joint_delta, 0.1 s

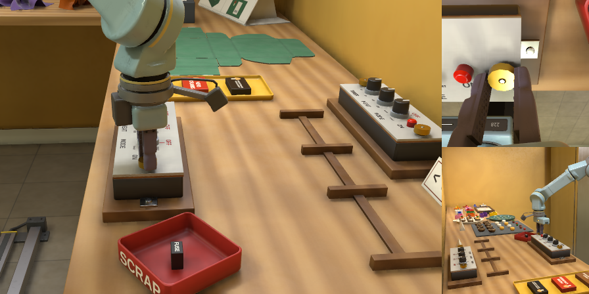R joints -13 37 -41 99 12 64 111, 562 -126 79, 1 1 -100, 21 -98 -1, 23. Torso joints 432. Camera 571 -777 398, 12 90 -42, 99 -12 3

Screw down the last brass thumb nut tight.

R493504487500505509534493
